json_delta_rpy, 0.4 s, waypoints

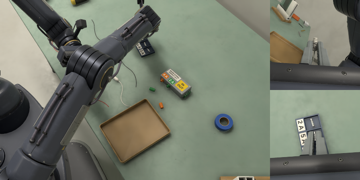R 633 221 889, 16 55 -82, 96 -28 0, 4. L 357 13 1039, 7 -100 -2, -82 -6 57, 10. Camera 275 -428 1691, 22 45 -87, 86 -50 -4

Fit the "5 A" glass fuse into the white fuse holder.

{"right": {"position": {"x": -79.7, "y": -77.2, "z": 82.9}, "rotation": {"roll": -14.2, "pitch": -6.6, "yaw": 21.8}, "grip": 0.00}, "left": {"position": {"x": -0.3, "y": -0.1, "z": 0.1}, "grip": 0.00}}
